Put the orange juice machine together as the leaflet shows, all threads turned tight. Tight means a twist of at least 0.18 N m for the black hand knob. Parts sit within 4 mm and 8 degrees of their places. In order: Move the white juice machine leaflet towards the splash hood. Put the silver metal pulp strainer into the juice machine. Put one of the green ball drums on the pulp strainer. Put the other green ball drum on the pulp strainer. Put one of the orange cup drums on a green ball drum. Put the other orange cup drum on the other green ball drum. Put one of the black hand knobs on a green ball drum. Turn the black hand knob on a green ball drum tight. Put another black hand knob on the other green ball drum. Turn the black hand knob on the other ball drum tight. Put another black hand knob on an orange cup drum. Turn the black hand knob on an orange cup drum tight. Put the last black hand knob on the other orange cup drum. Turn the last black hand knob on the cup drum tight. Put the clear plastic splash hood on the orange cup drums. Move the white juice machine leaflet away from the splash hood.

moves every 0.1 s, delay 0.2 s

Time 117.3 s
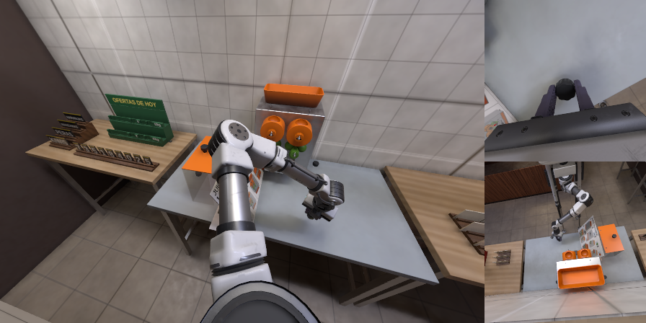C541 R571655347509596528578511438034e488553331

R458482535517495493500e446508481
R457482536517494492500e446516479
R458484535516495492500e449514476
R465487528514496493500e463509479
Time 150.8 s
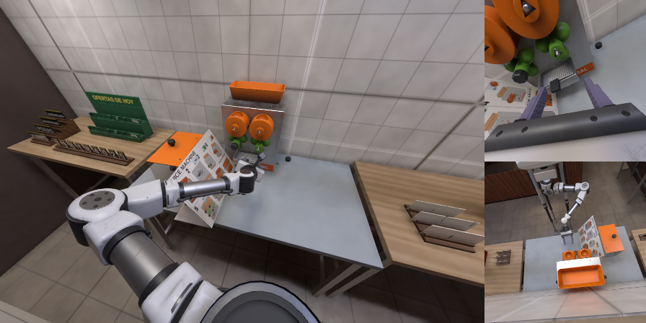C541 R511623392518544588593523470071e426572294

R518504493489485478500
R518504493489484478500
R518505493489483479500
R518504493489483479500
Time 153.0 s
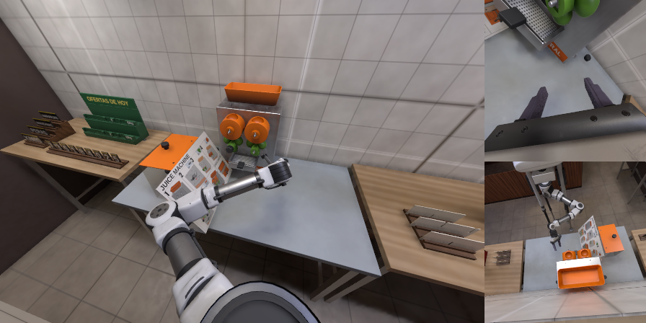C541 R534629383511570571566442547071e445605310

B559467500
B558467500
B555468500
B550471500
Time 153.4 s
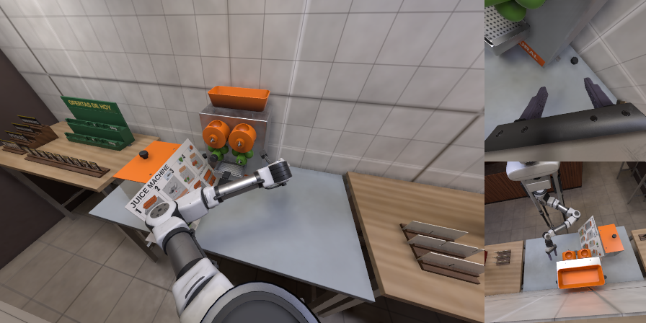C541 R534629383511570571566442547071e447605312

B543476500
B534481500
B523487500
B512493500
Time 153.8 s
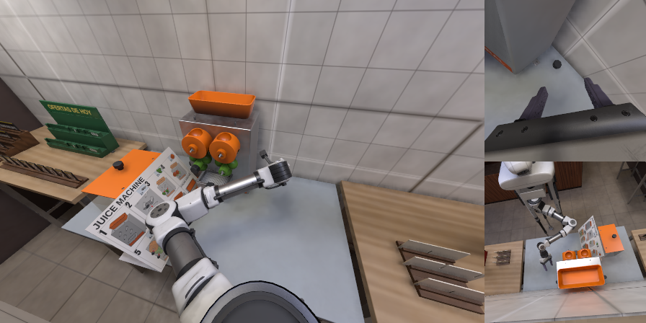C541 R533629383511570570566442547071e445604310

hold
hold
hold
hold
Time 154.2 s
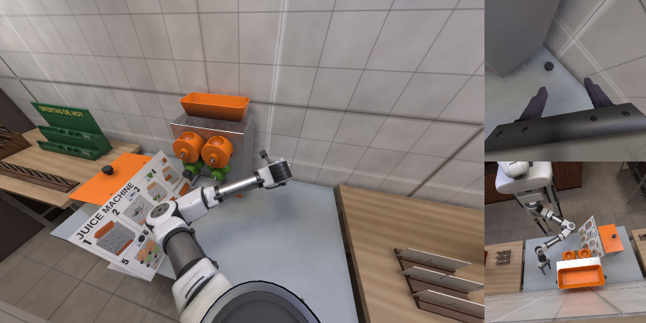C541 R533629383511570571566442547071e444604309

hold
hold
R500500500500499499500
R501503502498496496500
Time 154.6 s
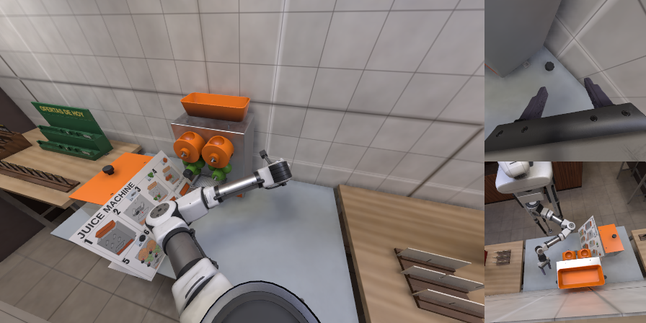C541 R534629383511570571566442547071e445605309

R502507505495491493500
R504511508493485488500
R505513510491480484500
R507515511490478483500
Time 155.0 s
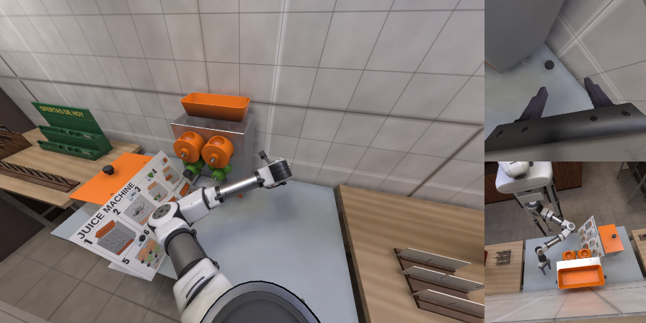C541 R534630384510572569560440553071e446607310

R507515512490477484500
R506515512491476484500
R505514512491475485500
R504514512492475486500
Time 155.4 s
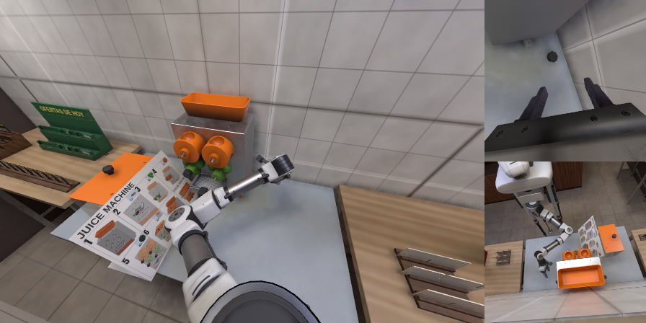C541 R537636388508579561527439575071e455615313

R503515512492475486500
R500515512492475486500e518509504
R499515512492474487500
R497514512492474488500
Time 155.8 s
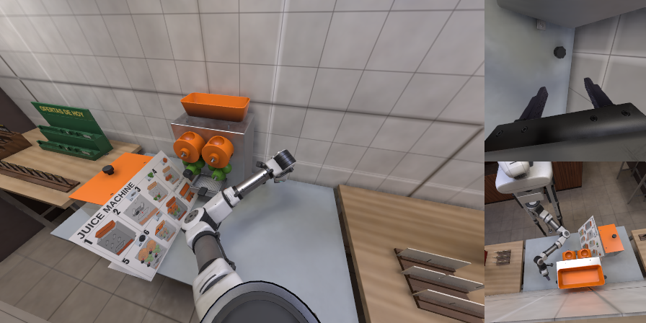C541 R538642393504584553485448584071e465622315

R496515512492473489500
R495515512493473489500
R495514511493473490500
R494514511494472491500
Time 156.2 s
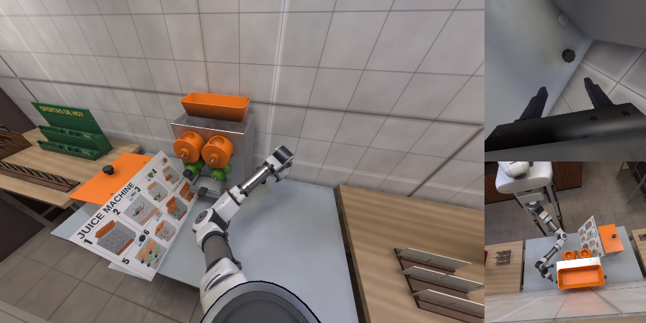C541 R537649398501590544446463576071e472625316

R493513512494472492500
R492514511494472492500e513498505
R492514510494472492500
R492513510494471493500
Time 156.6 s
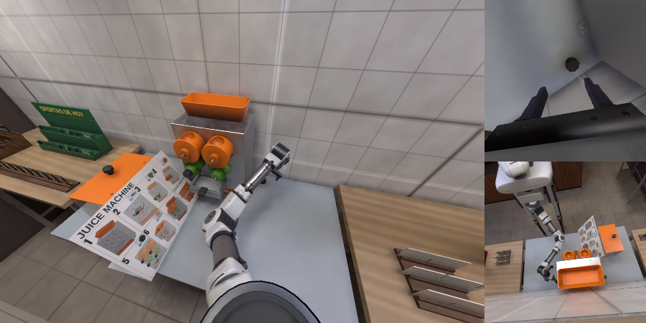C541 R534655403497594534414481547071e481626318

R491514510494471494500
R491513511495471495500
R491513510495472496500
R493510508496477497500
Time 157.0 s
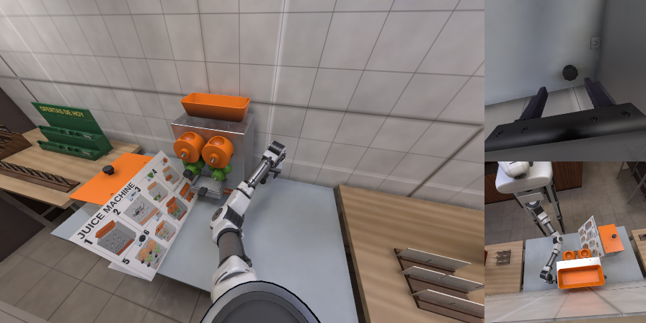C541 R531661407494597523401492509071e487625321

R495507505497483498500
R497503503499491499500
R499501501
hold
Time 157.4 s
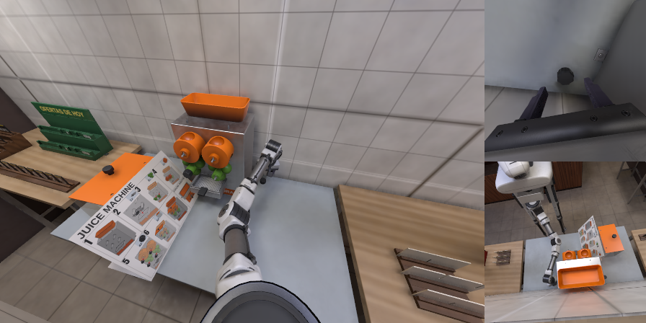C541 R528665410492598516402495479071e491623323

R500500500500500500500
R500502500499499499500
R499512499498496496500
R498521498496494494500
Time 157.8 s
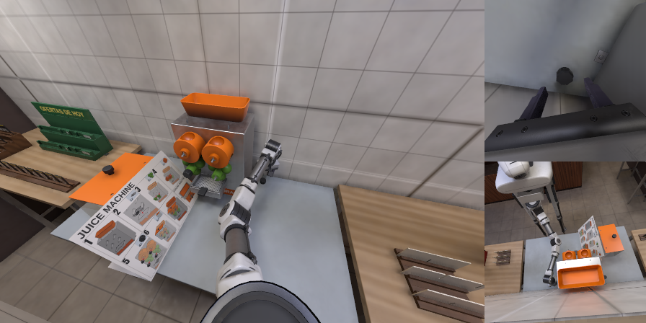C541 R528666411492598516403496477071e491623323

R498525499497495495500
R499521501499498498460
R500514501500500500460
R500507501500500500460
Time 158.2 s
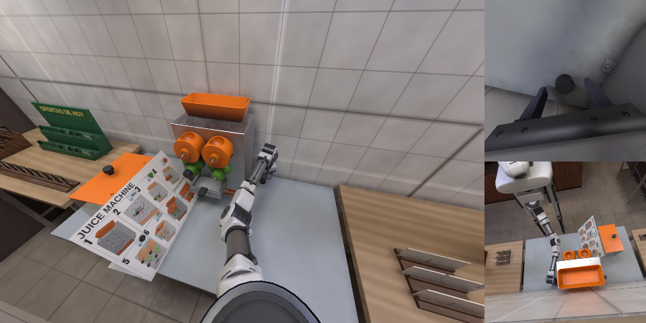C541 R527674410497599512404501471071e492625321

R500502501500500500460
hold
hold
hold
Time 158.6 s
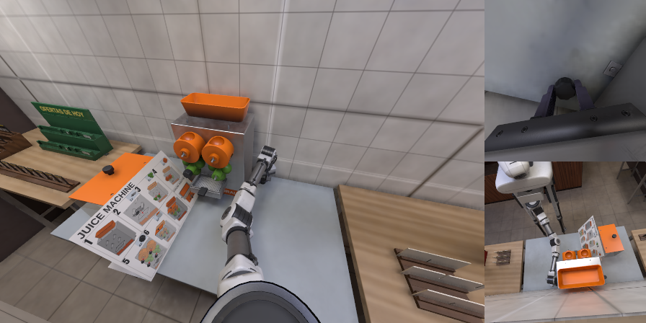C541 R527676410497599511404501471035e493625321

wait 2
R501489498e495497502
R503478496501502499500
R509469492506509499500
R515466488511517499500
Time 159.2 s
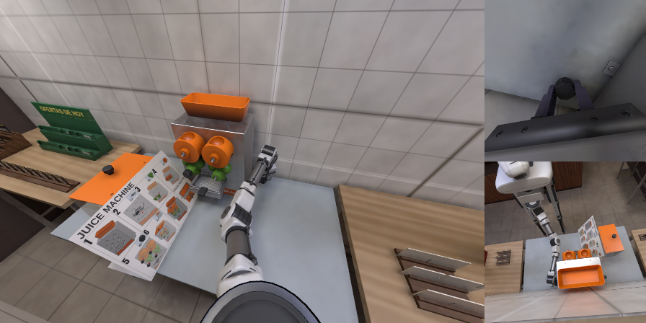C541 R528672410498599512404501472034e491624322

R518467484514522500500
R519469483514523500500
R519472483515523501500e483513486
R518471483516523502500
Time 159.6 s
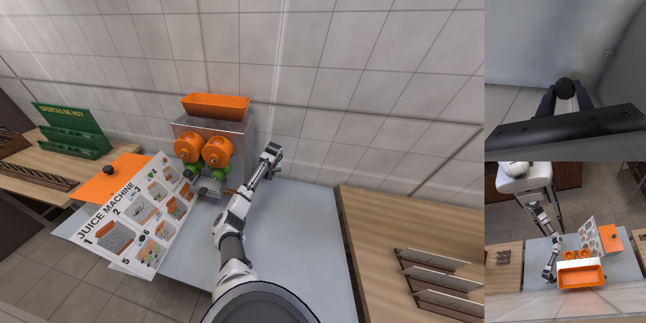C541 R535658404504595530400504500034e484631316

R516470483517523503500
R515469482517522504500
R511468483518521506500
R506468483518520507500
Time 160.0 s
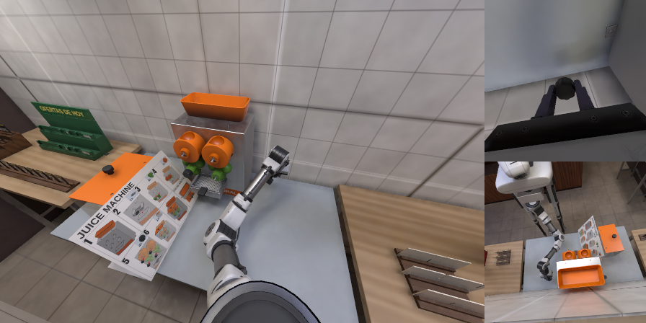C541 R542646397514586549406496533034e478635310

R494472486518520508500e476505484
R484477490518518508500e472506479
R479487497516514507500e474507478
R482495501512510505500e482507480
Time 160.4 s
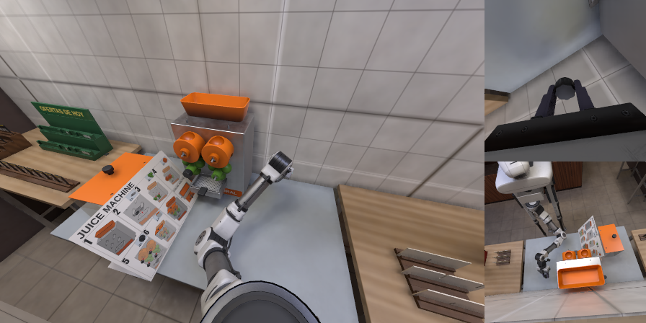C541 R540634391521573565420475554034e469638304

R489500502506506503500e490504488
Re497501496
hold
hold
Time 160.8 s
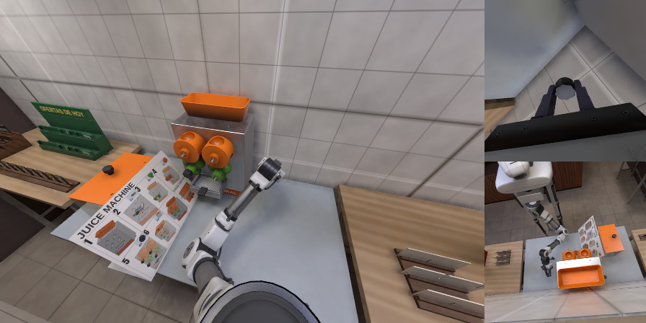C541 R535632391525567571427465558034e464640298

B496501500
B487503500
B473506500
B459508500
B448511500
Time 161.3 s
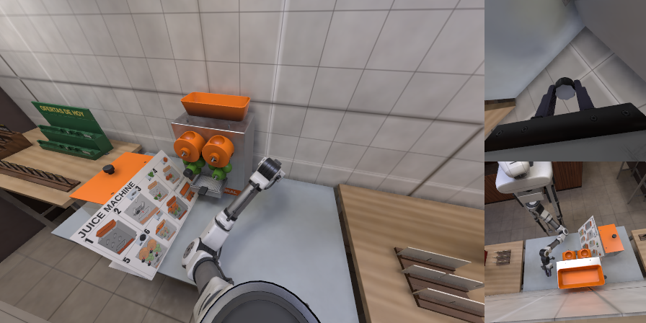C541 R535633391524567570427465558034e463640297

B441512500
B438513500
B438513500
B442512500
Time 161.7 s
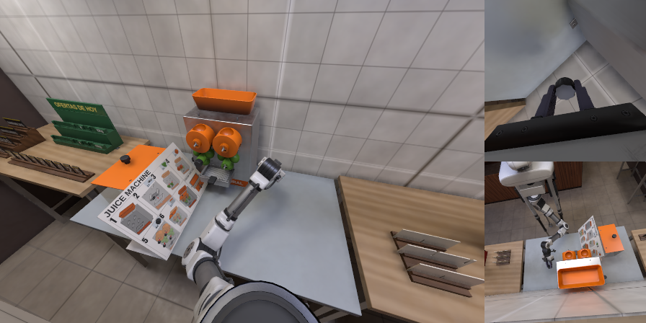C541 R535633391524567570427465558034e462640295

B450510500
B461508500
B474506500
hold
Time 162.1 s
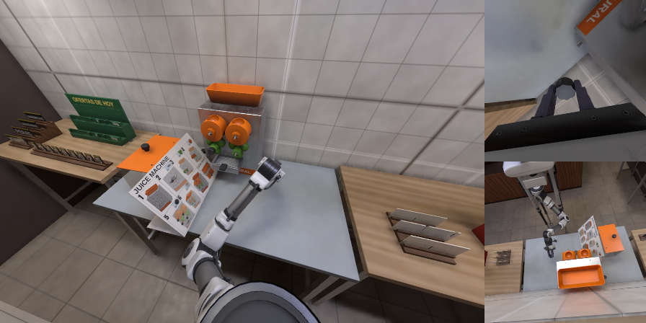C540 R535632392524567571427465558034e464640299

R500501501
hold
hold
hold
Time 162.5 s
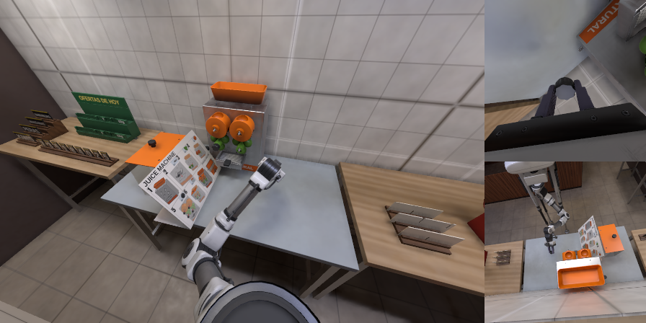C541 R535632391524567570427465558034e464640298

hold
hold
R493497499504503502500
R485492498510507505500
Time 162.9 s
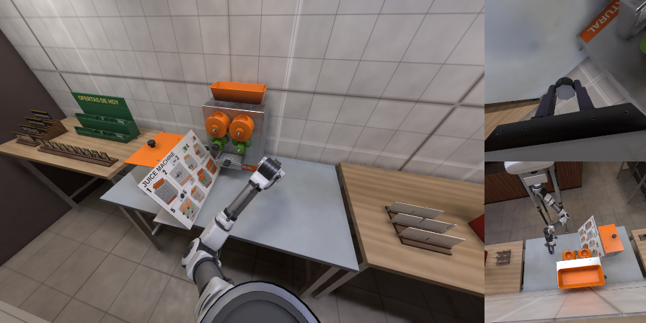C541 R535632391524567570427465558034e464640298

R475487498516511509500
R469485498520514511500
R464484500522514513500e471504462
R463485503523513514500
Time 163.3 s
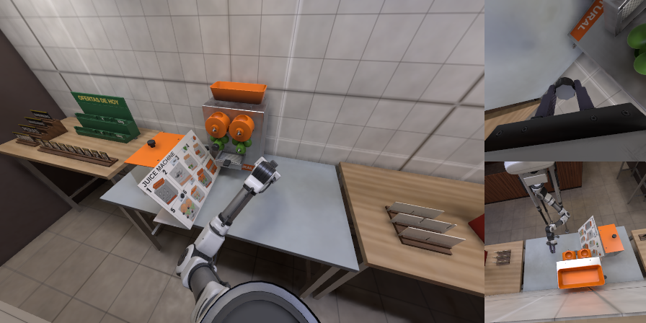C541 R528629391527557578437449559034e456642288

R463487508523512515500
R463489512524511515500
R463491515524509515500
R464493518524507516500
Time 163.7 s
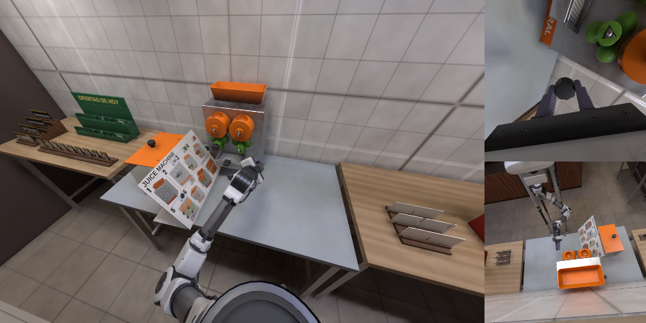C541 R513623393533536587461421547034e445641274

R467494522525506516500
R470496524524505516500
R476498521520503513500
R482498515515502509500
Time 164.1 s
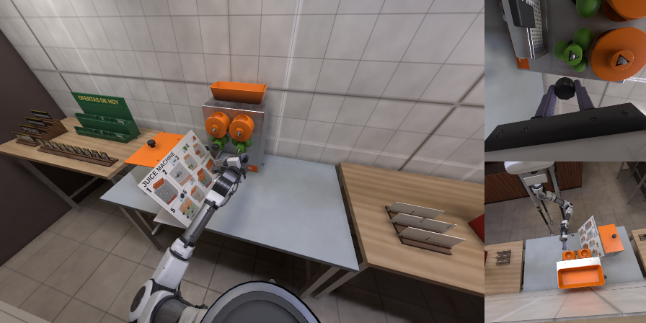C541 R498620401537512592485403519034e436635269

R491499508508501505500
R497499502503500502500
hold
hold
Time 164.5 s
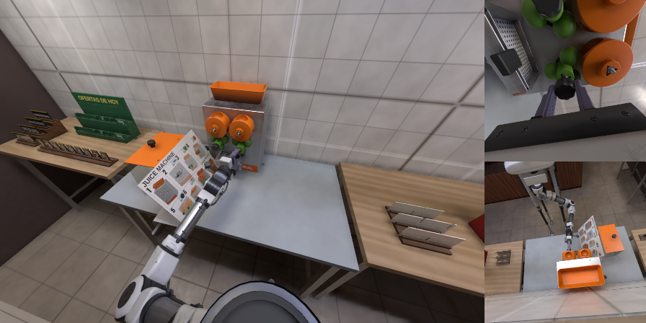C541 R492620406539501592497400502034e434631270

hold
hold
R500500501
R501500501
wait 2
